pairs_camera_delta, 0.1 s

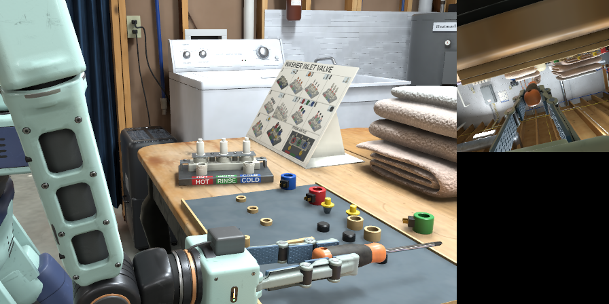R 132 135 580, 94 -4 35, -35 -23 91, 32. Camera 1112, 0 -97 -25

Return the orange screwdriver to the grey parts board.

position x=+0 y=+16 z=+3 rotation rx=-0.2 ry=+0.2 rz=-0.1 grip=-32
